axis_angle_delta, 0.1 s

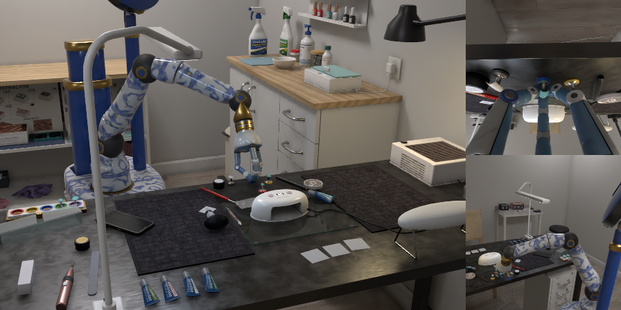R 550 314 775, 54 -11 -83, 57 77 28, 1, tips 0 -9 146, 7 4 146, -8 4 145. Base. Camera 1844 -475 1418, -82 45 -35, 48 88 0

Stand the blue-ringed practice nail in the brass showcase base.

position: 0.0 0.0 1.2; gripper: 0.0; thumb: 0.0 0.2 -0.1; index: -0.3 -0.1 -0.1; middle: 0.2 -0.1 -0.1
base: 0.0 0.0 0.0
